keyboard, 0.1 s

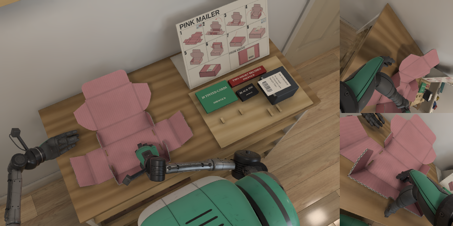R -83 1185 367, 2 100 -5, -44 6 90, 96, tips 15 -13 122, 21 101 125, 4 105 124, -12 104 122, -28 103 103. L -339 1102 452, 92 5 39, 26 -83 -50, 96, tips 15 19 119, 21 -113 120, 4 -114 121, -12 -114 117, -28 -111 97. Base. Camera 2004, 1 90 44, 100 -1 0

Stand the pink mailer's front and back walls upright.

R> a1 w2 k1 l1 x6 thumb 0 5 1 index 0 -3 1 middle 0 -2 0 ring 0 -1 0 little 0 -1 1
